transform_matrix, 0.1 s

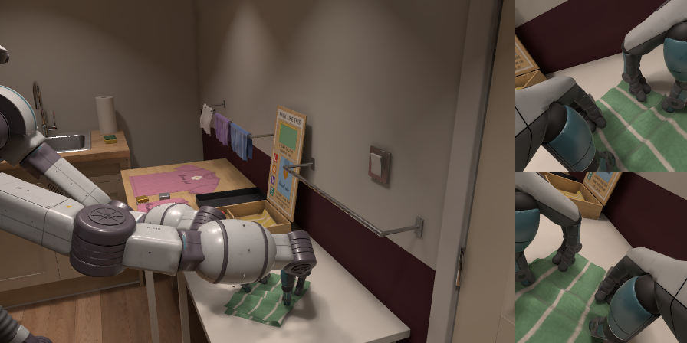R 916 -167 822, -11 11 -99, 49 87 5, 31, tips 22 35 153, 30 83 155, 6 89 154. L 826 -87 823, 12 -10 -99, -80 -60 -4, 42, tips 21 -26 153, 30 -87 155, 6 -90 154. Base. Camera 693 -1214 1543, 12 94 -31, 99 -13 -1
right matrix: -0.867 0.487 -0.110 0.916 0.475 0.872 0.113 -0.167 0.151 0.046 -0.988 0.822; gripper: 0.031; thumb: 0.022 0.035 0.153; index: 0.030 0.083 0.155; middle: 0.006 0.089 0.154
left matrix: 0.586 -0.801 0.118 0.826 -0.796 -0.597 -0.096 -0.087 0.147 -0.038 -0.988 0.823; gripper: 0.042; thumb: 0.021 -0.026 0.153; index: 0.030 -0.087 0.155; middle: 0.006 -0.090 0.154
base: 0.000 0.000 0.000

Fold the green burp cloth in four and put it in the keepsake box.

right matrix: -0.866 0.487 -0.117 0.916 0.475 0.872 0.117 -0.167 0.159 0.045 -0.986 0.827; gripper: 0.030; thumb: 0.021 0.035 0.153; middle: 0.006 0.088 0.155
left matrix: 0.587 -0.801 0.117 0.827 -0.796 -0.597 -0.097 -0.088 0.148 -0.036 -0.988 0.829
